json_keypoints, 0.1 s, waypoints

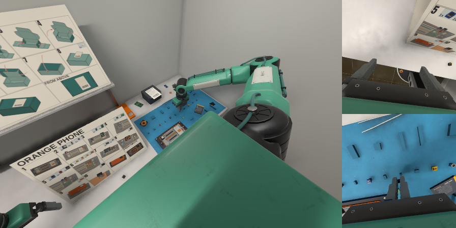R 458 -449 45, 1 0 -100, -6 -100 0, 7. L 365 332 154, 0 0 -100, 2 -100 0, 110. Base. Head -42 53. Camera 109 -50 688, 44 -40 -80, -67 -75 0
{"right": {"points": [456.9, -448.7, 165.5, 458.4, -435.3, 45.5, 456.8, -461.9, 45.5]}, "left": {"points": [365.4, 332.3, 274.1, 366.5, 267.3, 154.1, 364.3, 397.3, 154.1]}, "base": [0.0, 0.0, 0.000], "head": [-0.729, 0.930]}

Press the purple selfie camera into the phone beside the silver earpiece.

{"right": {"points": [374.7, -372.1, 176.9, 375.3, -361.2, 56.9, 374.3, -381.2, 56.8]}, "left": {"points": [364.9, 333.7, 273.9, 366.3, 268.4, 154.1, 364.1, 398.4, 153.8]}, "head": [-0.725, 0.930]}
